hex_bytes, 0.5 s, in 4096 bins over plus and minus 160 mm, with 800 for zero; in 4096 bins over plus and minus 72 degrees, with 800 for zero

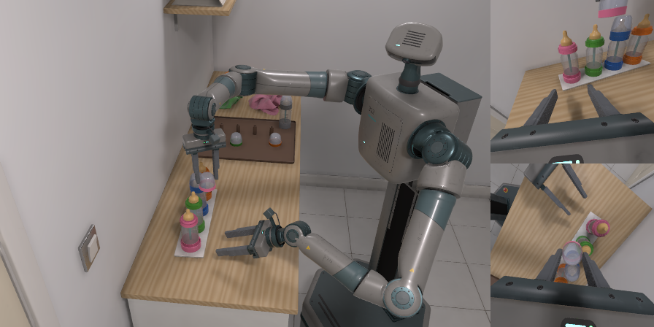R -121 884 1203, 1 100 1, -94 2 -34, 51. L -59 1053 1065, -86 42 27, 30 0 95, 76. Base. Camera 1111, 0 57 82, 100 -1 0

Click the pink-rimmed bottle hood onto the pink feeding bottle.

AF0B328378008008009C77FE7FA7FC800800800670800800800
